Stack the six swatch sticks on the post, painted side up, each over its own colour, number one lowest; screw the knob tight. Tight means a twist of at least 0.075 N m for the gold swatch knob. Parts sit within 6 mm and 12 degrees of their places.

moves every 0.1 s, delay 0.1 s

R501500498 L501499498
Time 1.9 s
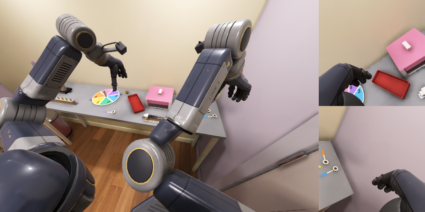C543 R554564328499600500592501540096t515488623i521606624m504606625r487607622l472604602e491560270 L448564360500600500487500401096t515512623i521394624m504394625r487393622l472396602e391558301

B503503501
L501499499 B512509504
B523518508
B533527512
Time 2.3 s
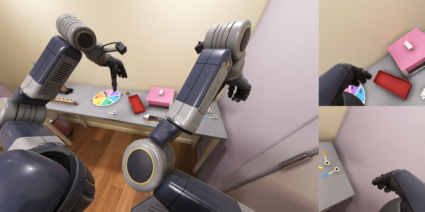C543 R554564329499600501592501540096t515488623i521606624m504606625r487607622l472604602e490560273 L448563361500600501487501401096t515512623i521394624m504394625r487393622l472396602e390559303

R498501505 B540534514
B545537515
B546538516
B544536516
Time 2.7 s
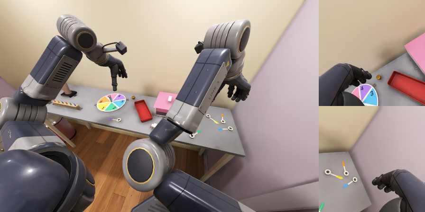C543 R554564328499600500592501540096t515488623i521606624m504606625r487607622l472604602e491560270 L448564360500600500487500401096t515512623i521394624m504394625r487393622l472396602e391558300

B539533514
B532526511
B523518508
B512509504
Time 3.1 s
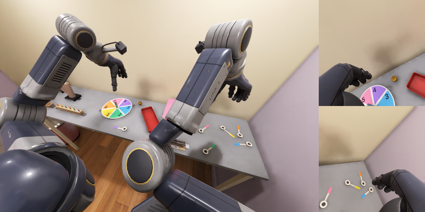C543 R554564327499600500592501540096t515488623i521606624m504606625r487607622l472604602e492560269 L448564359500600499487500401096t515512623i521394624m504394625r487393622l472396602e392558299

hold
hold
hold
hold
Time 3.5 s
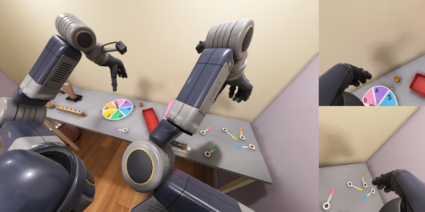C543 R554563328499600501592501540096t515488623i521606624m504606625r487607622l472604602e491560271 L448563360500600500487500401096t515512623i521394624m504394625r487393622l472396602e390558302

hold
hold
hold
hold
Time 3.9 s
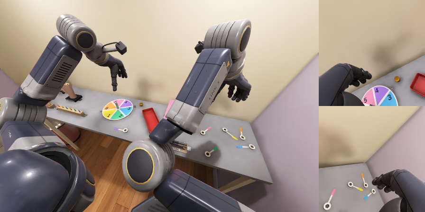C543 R554564328499600500592501540096t515488623i521606624m504606625r487607622l472604602e491560270 L448564360500600500487500401096t515512623i521394624m504394625r487393622l472396602e391558301

L501498498
R500494499e501495501 L500494499e500495500
R500486500e501486501 L500486499e500487500
R501479499e501479501 L501478499e500480501
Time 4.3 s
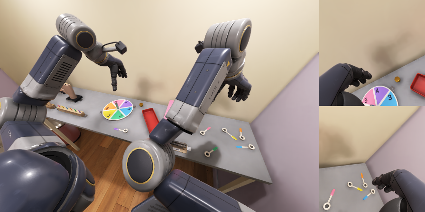C543 R554563328499600500592501540096t515488623i521606624m504606625r487607622l472604602e491560270 L448563360500600500487500401096t515512623i521394624m504394625r487393622l472396602e391558301

R501475498e501476501 L501474498e501477502
R501474498e501476502 L501473498e501476501
R501475498e501477501 L501475498e501477501
R501479499e501480501 L501479499e501480501
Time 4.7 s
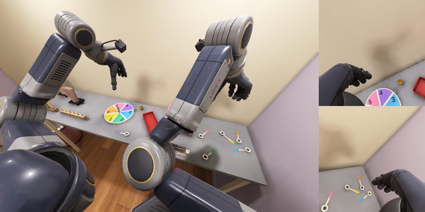C543 R554562328499600500592501540096t515488623i521606624m504606625r487607622l472604602e491559271 L448562360500600500487500401096t515512623i521394624m504394625r487393622l472396602e391557301

R501486499e500485500 L501486499e500485500
Re499492499 Le499493499
hold
hold
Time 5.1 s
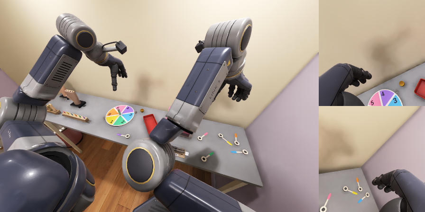C543 R554564328499600500592501540096t515488623i521606624m504606625r487607622l472604602e491560270 L448564360500600500487500401096t515512623i521394624m504394625r487393622l472396602e391558301

hold
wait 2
Ri499500500m500490500r500497501
Ri497500500m500466493r500476499l501488505
Ri495500500m501446471r501442481l504457504
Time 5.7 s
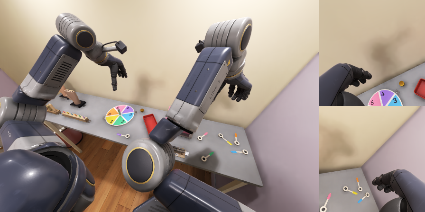C543 R554563328499600500592501540095t515488623i520606624m504591624r487598623l472601604e491559270 L448563360500600500487500401096t515512623i521394624m504394625r487393622l472396602e391558301

Ri495500500m502452457r502441455l507438480
Rm501475463r502465451l505452456
Rr501491469l502480458
Rm501498493l501498479
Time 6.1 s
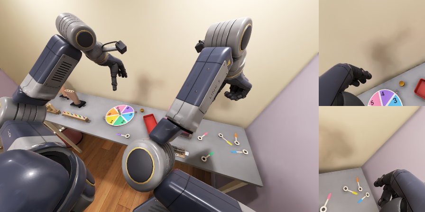C543 R554563328499600500592501540072t515488623i515605624m506544580r489540572l478538568e491559270 L448563360500600500487500401096t515512623i521394624m504394625r487393622l472396602e391558301

Rm501500495
Rr501500498l501500498
Rr501500498
Rr500500498l500500498
Rr500500498
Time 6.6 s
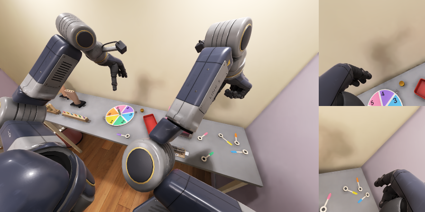C543 R554563328499600500592501540072t515488623i515605624m507544575r490540567l479538561e491559270 L448563360500600500487500401096t515512623i521394624m504394625r487393622l472396602e391558301

Rl500501499
hold
Rl500501499
Rr500500499
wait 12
R503493501501499500500t500505502i500489502
R506489506502498501500t500512501i500483498
R513499518504495502500i500485496
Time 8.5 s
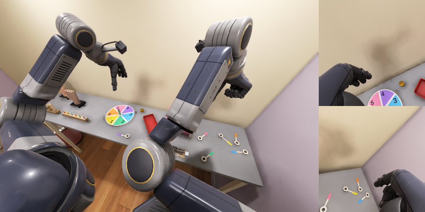C543 R555561329499600501591501541065t515491624i515598625m507544575r490540566l479539559e492557272 L448563360500600500487500401096t515512623i521394624m504394625r487393622l472396602e391558301

R520513529506492503500t500511499i500487487
R524524534507490504500t500510494i501488485e514501515
R525528535508490504500t500512487i501489489e515503515
R524530534508490504500t501511484i501497495e516506516
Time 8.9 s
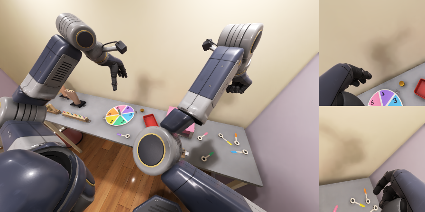C543 R563568342493599508586502552039t516507621i516577610m507544575r490540566l479539559e498558278 L448563360500600500487500401096t515512623i521394624m504394625r487393622l472396602e391558301

R524531533508490505500t501511488i501498499e518506516
R525533531508489505500t499505501i501493498m500500499r500501499
R525536529508488505500t499498501i500499500r500501500
R525539525508487505500t500503497i500498499
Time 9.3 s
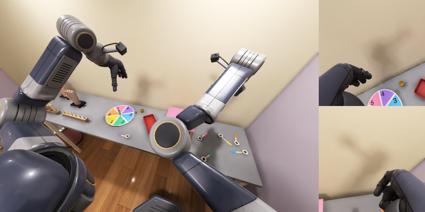C543 R572582357484597517576501565024t516518610i517571607m507544574r490540566l479539559e507561286 L448564360500600500487500401096t515512623i521394624m504394625r487393622l472396602e391558301

R526542519507486506500t501513493i501492498m500500498r500500498l500500498
R525543511506484506500t501501497i500502500m500500501r500499500l501500500e531509516
R523544503505483505500t500498500r500500501l500500501e533510515
R520545495504483505500t500495501i499506502l500500501e532515512
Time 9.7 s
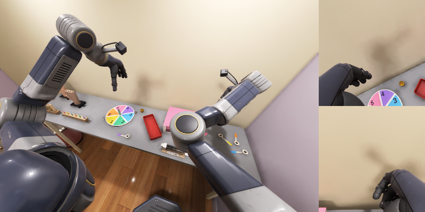C543 R582601365471594520559501580019t517523606i517570606m507544574r490540565l479539559e520565292 L448564360500600500487500401096t515512623i521394624m504394625r487393622l472396602e390559300

R518545488504483505500e532516510
R516543481503483504500
R515542476502482503500
R514541474502482503500
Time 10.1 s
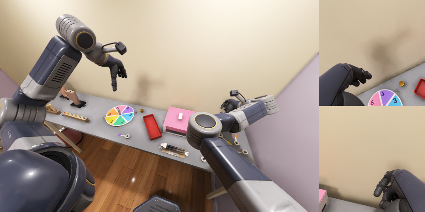C543 R589620359461591515537501593024t516520606i516574608m507544575r490541566l478539560e534573296 L448564360500600500487500401096t515512623i521394624m504394625r487393622l472396602e390558300

R513541473501484503500e533520501
R512539475501486503500e532518499
R511537479501489503500
R511534482501492503500
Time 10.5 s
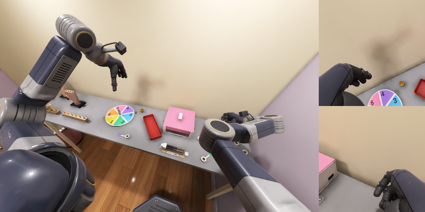C543 R594637349454588507514500599024t516520606i516574608m507544575r490541566l478539560e547582296 L448564360500600500487500401096t515512623i521394624m504394625r487393622l472396602e390559300

R510531485500496503500
R508525490500501502500
R506519495500504501500
R503509498
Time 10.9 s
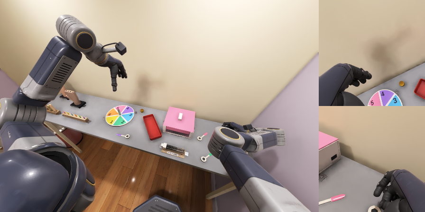C543 R597650344450587505511500599024t516520606i516574608m507544575r490541566l478539560e553588294 L448564360500600500487500401096t515512623i521394624m504394625r487393622l472396602e390559300

R501503498
hold
hold
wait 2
R501498499
